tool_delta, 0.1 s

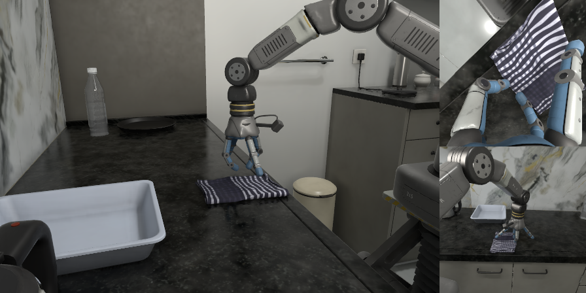R 53 276 763, 1 100 -5, -94 -1 -34, 19, tips 0 -16 121, 95 0 110, 0 16 121, -95 0 110. Camera 1134, 0 28 96, 100 1 0

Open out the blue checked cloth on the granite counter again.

R506487500500498495487t500507498i497500503m500490496r503500503
